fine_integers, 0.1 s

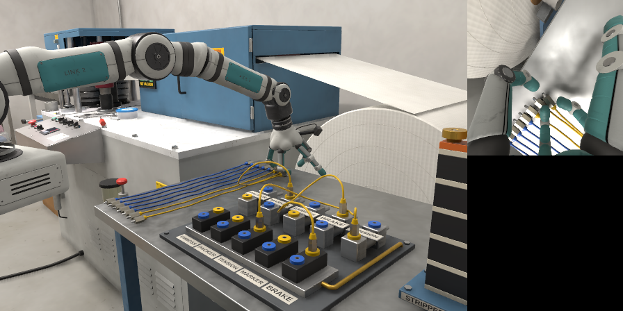R 817 -293 822, 26 -11 -96, -77 58 -27, 40, tips 0 -28 133, 113 -37 129, 16 23 133, -17 23 133, -113 -36 129. Base. Camera -289 -756 1189, 82 50 -26, 51 -86 -3
81689,-29334,82161,-13233,26227,-3204,4042,0,-2832,13285,11255,-3657,12898,1649,2275,13257,-1675,2270,13286,-11262,-3647,12907,0,0,0

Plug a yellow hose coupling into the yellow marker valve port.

81664,-29403,81956,-13233,26210,-3239,4048,0,-2825,13284,11250,-3627,12947,1649,2290,13251,-1690,2275,13279,-11293,-3649,12880,-13,21,-1
